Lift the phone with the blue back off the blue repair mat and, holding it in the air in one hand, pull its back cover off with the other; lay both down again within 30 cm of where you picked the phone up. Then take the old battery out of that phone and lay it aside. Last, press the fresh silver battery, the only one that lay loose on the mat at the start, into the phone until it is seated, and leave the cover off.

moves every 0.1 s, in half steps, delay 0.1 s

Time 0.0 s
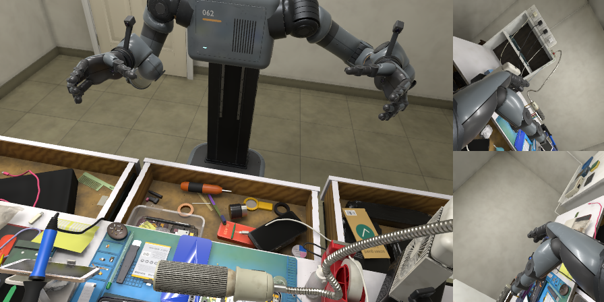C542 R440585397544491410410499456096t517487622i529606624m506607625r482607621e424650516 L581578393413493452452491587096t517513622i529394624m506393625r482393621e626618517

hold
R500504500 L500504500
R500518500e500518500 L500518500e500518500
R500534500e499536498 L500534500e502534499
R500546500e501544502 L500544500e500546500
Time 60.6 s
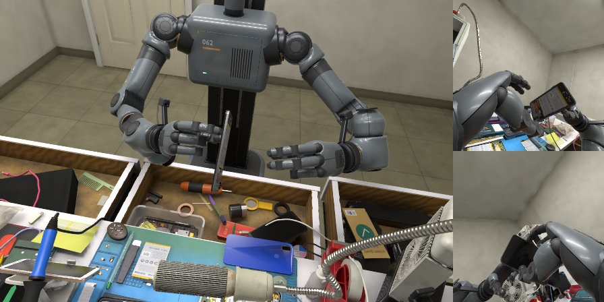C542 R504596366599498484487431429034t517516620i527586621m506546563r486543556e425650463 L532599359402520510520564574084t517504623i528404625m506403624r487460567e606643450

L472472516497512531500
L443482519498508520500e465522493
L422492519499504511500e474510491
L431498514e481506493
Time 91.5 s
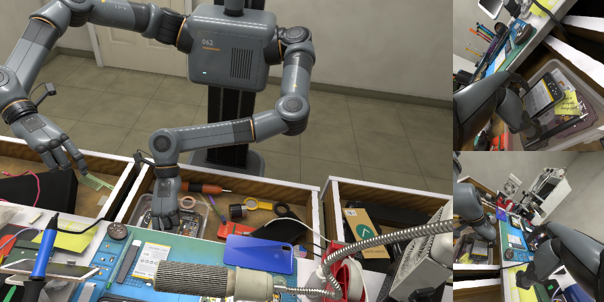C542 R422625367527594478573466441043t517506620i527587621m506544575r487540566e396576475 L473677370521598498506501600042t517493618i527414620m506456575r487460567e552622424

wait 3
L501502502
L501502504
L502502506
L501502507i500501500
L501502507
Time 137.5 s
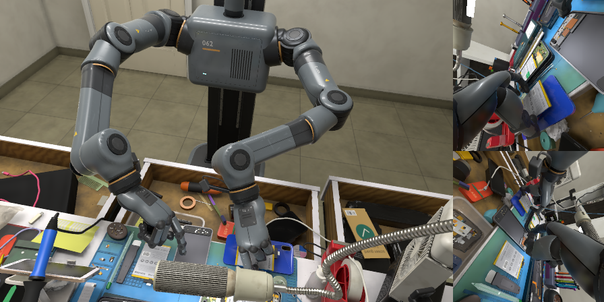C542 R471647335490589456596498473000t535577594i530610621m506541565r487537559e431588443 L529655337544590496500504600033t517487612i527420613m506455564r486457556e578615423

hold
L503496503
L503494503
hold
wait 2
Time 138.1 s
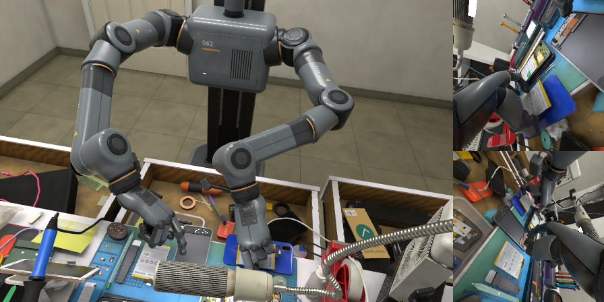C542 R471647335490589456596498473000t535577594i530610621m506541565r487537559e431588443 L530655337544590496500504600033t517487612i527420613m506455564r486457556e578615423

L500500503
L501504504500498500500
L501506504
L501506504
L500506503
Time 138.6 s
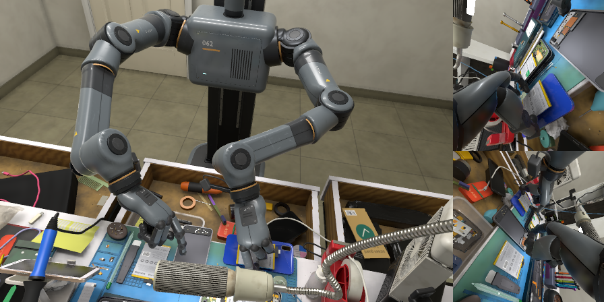C542 R471647335490589456596498473000t535577594i530610621m506541565r487537559e431588443 L530656338544590496499504600033t517487612i527420613m506455564r486457556e578616423

L500506503
L498508501
L500508500
L500508500
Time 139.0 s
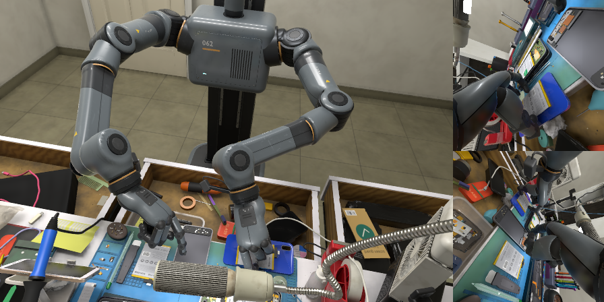C542 R471647335490589456596498473000t535577594i530610621m506541565r487537559e431588443 L530657338544590496499505600033t517487612i527420613m506455564r486457556e578616423

L500500500
hold
hold
hold
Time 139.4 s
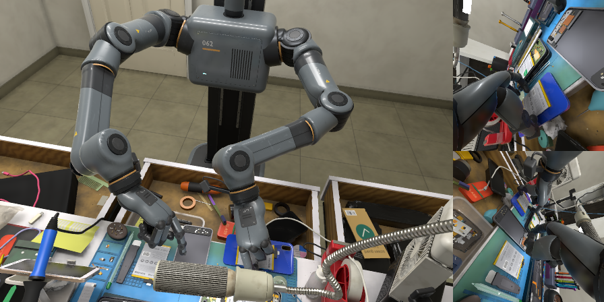C542 R471647335490589456596498473000t535577594i530610621m506541565r487537559e431588443 L530657338544590496499505600033t517487612i527420613m506455564r486457556e578616423

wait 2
Rt500499501
Rt500490511i500499501m500500501
Rt496463528i500497502m500501504r500501502
Rt490438530i500495503m500502507r500502504
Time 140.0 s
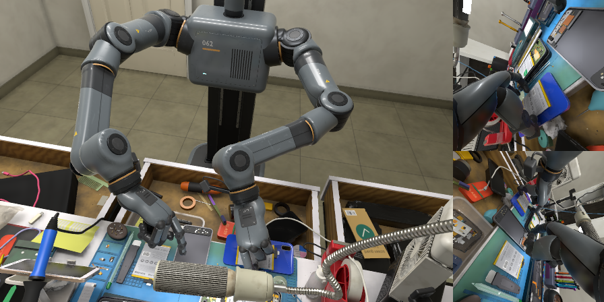C542 R471647335490589456596498473000t535573600i530610621m506541565r487537559e431588443 L530657338544590496499504600033t517487612i527420613m506455564r486457556e578616423

Rt487432519m500501507r500501504
Rt487449504m500502505r500501505
Rt490468497m500502504r500501504
Rt494482496
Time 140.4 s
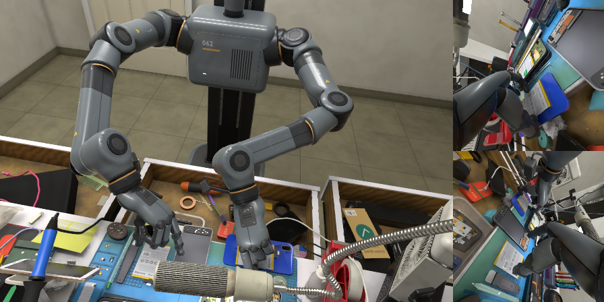C542 R471647335490589456596498473051t523506626i529606623m506542573r487539564e431588443 L530657338544590496499504600033t517487612i527420613m506455564r486457556e578616423

Rt497489497
hold
hold
hold
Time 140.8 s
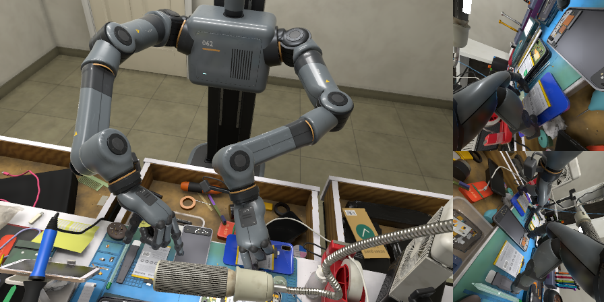C542 R471647335490589456596498473071t517487622i529605624m506544575r487540566e431588443 L530657338544590496499504600033t517487612i527420613m506455564r486457556e578616423

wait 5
Rt500509502i499492502 L501500502t502482495
R500502500t500515502i499487502 Lt501487497i499513497
Rt500517497i499485499 Lt501496499i500504499
R500502500499500498500t500512494i499489496 L500498500t500501501i500500501
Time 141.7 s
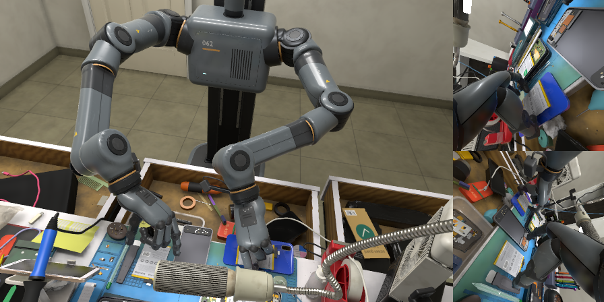C542 R471647335490589456596498473051t517501624i528592625m506544575r487540566e431589443 L530657339544590496499504600033t517487612i527420613m506455564r486457556e579616423

R500502500t500510488i499491490 Lt500501502i500499502
R498504501t500504493i500495493 L500496500t500500501i500500501
Rt500503495i500496493 L500494500t500501502i500499502
R500502500t500502500i500498500 L502490499t500503504i500497504
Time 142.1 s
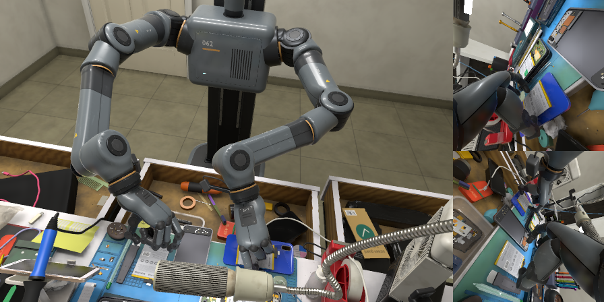C542 R471648335490589455596497473037t517510614i527583616m506544575r487540566e430589443 L530657339544590496499504600034t517488613i527420614m506455564r486457556e579616423

R500502500499500498500t500507499i500494500m500500497r500501498 L500476500t500503503m500501504r500501503
Rt500500499i500500498m500499500r500501500 L501460502t500503503i500497503m500500506r500501505
R498502501m500500501 L506450510499510498500t500506506i501494507m500500506r500501505
L511452519502522499500t500505506m500500506r500501505
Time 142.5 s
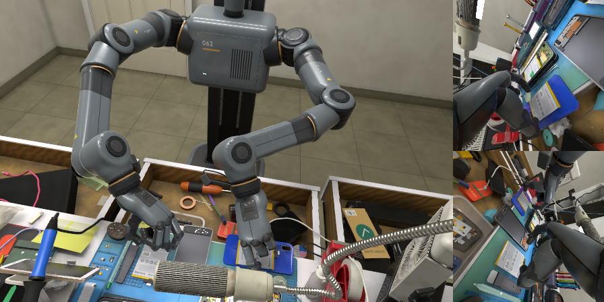C542 R471648335491589455596496473033t517513612i527581614m506543574r487541566e430589444 L530649339544590495502505600041t517492619i527414620m506455569r487458561e581613423

R501502502i500501500 L518462527503530500500i500496504m500501505r500501505
R503502500 L519472531503534500500m500501504r500501504
R500504500499500498500 L519474531502536499500r500501503
L519476531503538500500t500502500e566478531
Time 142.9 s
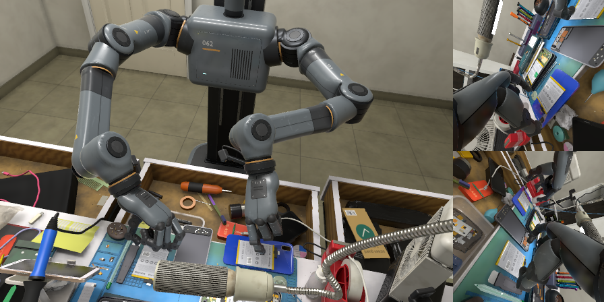C542 R471649335491589454596496473035t517511612i527582614m506544575r487541566e429590443 L534642345542589485527503596045t517495623i527410624m506456574r487459566e594611428

R498502501 L520474530503538500500m500500501e563476534
R501502502 L520474530503536500500
L522476532503536500500
R500502500499500498500 L520476530503536500500
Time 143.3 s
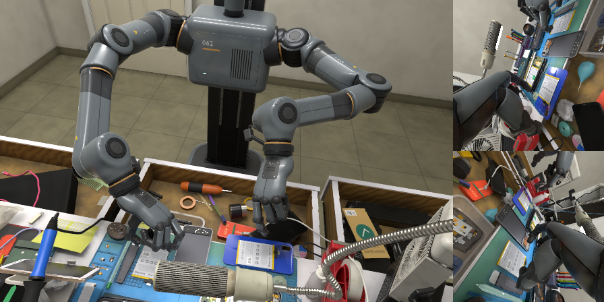C542 R471649335492589454596495473035t517511612i527582614m506544575r487541566e429590444 L538636352537590475553502585047t517497623i527410624m506456575r487460567e607606436

L520476530503536500500
L522476532503536500500
R500500500 L522474532503536500500
L520474530503536500500
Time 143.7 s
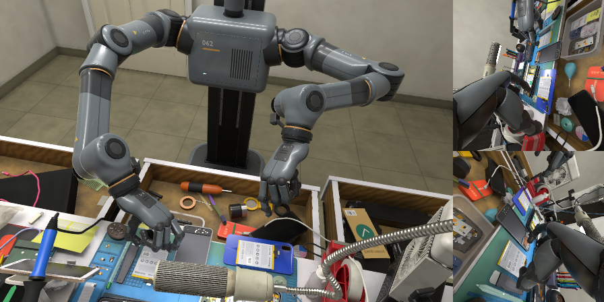C542 R471649335492588454596494473035t517511612i527582614m506544575r487541566e428590444 L542631358529590467575501567047t517497623i527410624m506456575r487460567e616602445

L520476527503534500500
L519478526503532500500
L514484520503526500500
L509488513503518500500
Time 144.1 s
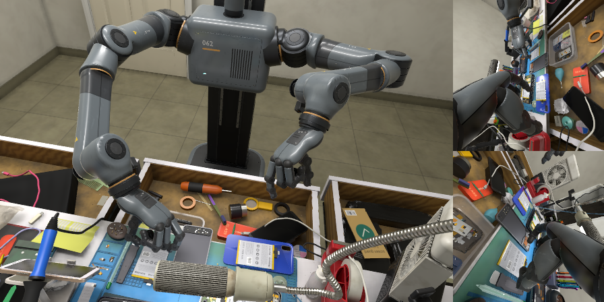C542 R471649335492588454596494473035t517511612i527582614m506544575r487541566e428590444 L546626364520590462588500547047t517497623i527410624m506456575r487460567e622597452

L505494506
hold
L500500500500500500500
hold
R499500498
R496510493498500501500
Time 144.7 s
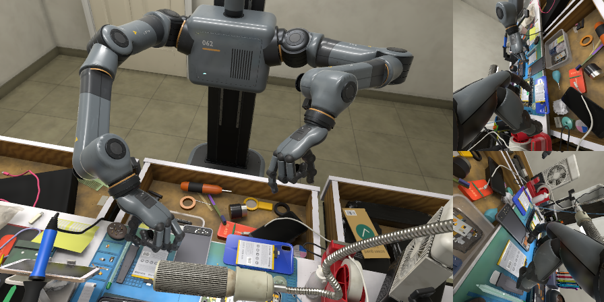C542 R471649335492588454596494473035t517511612i527582614m506544575r487541566e429591444 L546626364518590462590500543047t517497623i527410624m506456575r487460567e622596453

R496522485
R494526484497498503500
R494526487
R496522493
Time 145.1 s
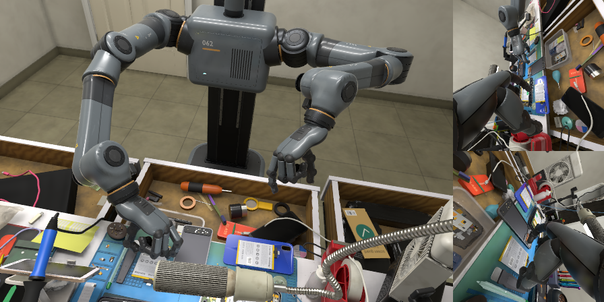C542 R470654332491587452596496474035t517511612i527582614m506544575r487541566e431596442 L546626364518591462590500543047t517497623i527410624m506456575r487460567e622596453

R497518497
R500510500
hold
hold
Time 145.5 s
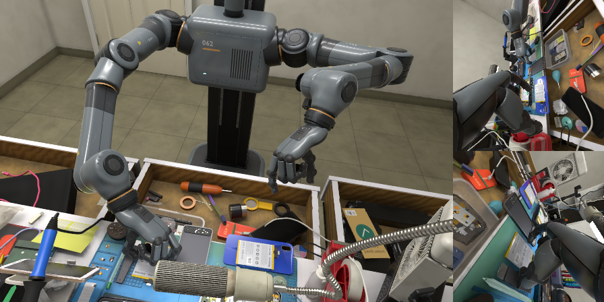C542 R469657331491587452596496474035t517511612i527582614m506544575r487541566e432598442 L546626364518590462590500543047t517497623i527410624m506456575r487460567e622596453

R500500500
hold
R500502503499500498500
R500504503499498498500
R500506503
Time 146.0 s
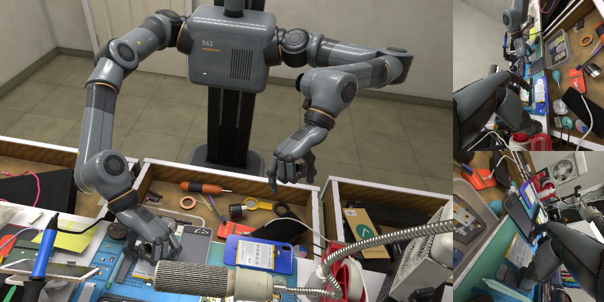C542 R469657331492587452596495474035t517511612i527582614m506544575r487541566e431599442 L546626364518591462590500543047t517497623i527410624m506456575r487460567e622596453

R501510502
R500500500
hold
hold
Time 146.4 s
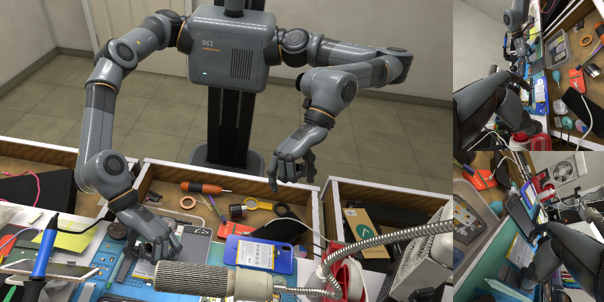C542 R469657331492587452597495475035t517511612i527582614m506544575r487541566e431599442 L546626364518590462590500543047t517497623i527410624m506456575r487460567e622596453

hold
R500500500
hold
R500500500499500496500
R498498501498500488500
